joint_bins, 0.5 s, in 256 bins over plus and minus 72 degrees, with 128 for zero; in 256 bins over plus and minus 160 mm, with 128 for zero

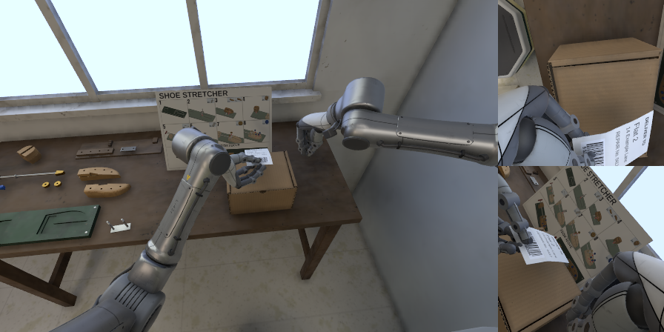R joints 51 67 -62 120 55 -57 40, 611 -241 242, -7 -4 -100, 86 50 -9, 0, tips 18 45 134, 25 57 135, 6 54 135, -11 55 132. L joints 26 0 -26 107 35 -92 171, 608 -93 214, 44 -86 -24, 27 -13 95, 0, tips 17 -44 133, 26 -55 136, 6 -57 135, -12 -52 131. Torso joints 857. Base. Head -7 49. Camera 134 -15 753, 65 -7 -75, -12 -99 0

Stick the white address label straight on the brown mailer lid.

128 128 128 128 128 129 127 0 128 128 128 128 128 128 128 128 128 128 128 128 128 128 128 127 128 128 128 0 127 128 128 128 128 128 128 128 128 128 128 128 128 130 118 128 128 128
